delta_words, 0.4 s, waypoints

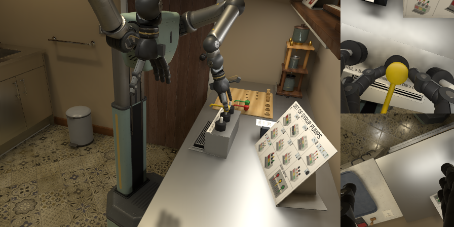R -58 306 826, 0 100 0, 58 0 82, 126, tips 0 -75 145, 23 74 147, 0 74 147, -23 74 147. L 298 560 1235, 34 94 -5, -16 0 -99, 31, tips 0 25 144, 23 -78 144, 0 -24 147, -23 -78 145. Base. Camera 1626, 2 44 90, 100 -3 0

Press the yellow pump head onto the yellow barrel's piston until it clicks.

R right 0 tipaway 0 L up 2 ccw 1 open 15t500509500i500486493m500491499r500487493 B500500500
